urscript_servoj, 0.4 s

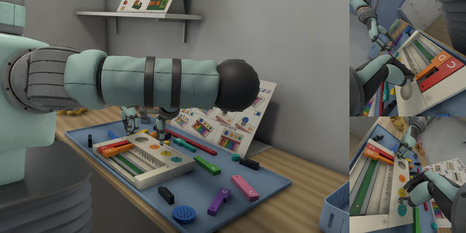R joints 84 64 -84 124 76 -47 43, 429 -77 111, -1 1 -100, 52 86 0, 24, tips 12 21 105, 17 57 106, 3 57 105. L joints 49 52 -44 117 101 -78 0, 413 90 83, -1 0 -100, -11 99 0, 0, tips 11 -35 104, 18 -41 105, 3 -43 104. Torso joints 218. Base. Camera -96 -758 474, 61 72 -32, 77 -64 4
servoj([1.4608, 1.1136, -1.4695, 2.1701, 1.3245, -0.8269, 0.7539]) # right
rq_move(180) # right
set_thumb([0.012, 0.021, 0.105]) # right
set_index([0.017, 0.057, 0.106]) # right
set_middle([0.003, 0.057, 0.105]) # right
servoj([0.8569, 0.8993, -0.7750, 2.0343, 1.7657, -1.3551, -0.0024]) # left
rq_move(255) # left
set_thumb([0.011, -0.035, 0.104]) # left
set_index([0.018, -0.041, 0.105]) # left
set_middle([0.003, -0.043, 0.104]) # left
set_torso([0.218])
set_base([0.000, 0.000, 0.0000])

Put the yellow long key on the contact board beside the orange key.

set_middle([0.003, 0.057, 0.106]) # right
servoj([0.8425, 0.9639, -0.6956, 1.8301, 1.8380, -1.3173, -0.1395]) # left
rq_move(156) # left
set_thumb([0.013, -0.018, 0.105]) # left
set_index([0.018, -0.062, 0.106]) # left
set_middle([0.003, -0.061, 0.105]) # left
set_base([0.000, 0.000, 0.0002])
